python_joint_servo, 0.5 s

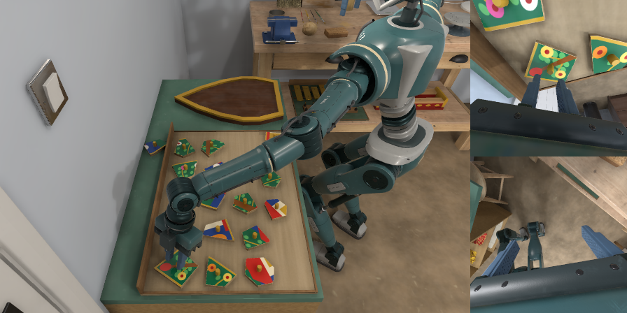R joints -13 122 31 114 -55 90 -144, 356 -323 290, 0 0 -100, 0 -100 0, 110. L joints 88 101 -107 38 -84 65 -145, 109 871 64, -3 28 -96, -99 -12 0, 29. Torso joints 305. Base. Camera -256 1040 801, 49 -51 -71, -73 -69 0
right.servo_j([-0.219, 2.127, 0.535, 1.989, -0.968, 1.578, -2.509])
right.gripper.move(0.110)
left.servo_j([1.534, 1.767, -1.863, 0.660, -1.467, 1.137, -2.537])
left.gripper.move(0.029)
torso.move(0.305)
base.move(0.000, 0.000, 0.000)

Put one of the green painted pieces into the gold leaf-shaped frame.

right.servo_j([-0.219, 2.128, 0.536, 1.989, -0.968, 1.577, -2.508])
left.servo_j([1.550, 1.737, -2.045, 0.643, -1.327, 1.042, -2.542])
left.gripper.move(0.000)
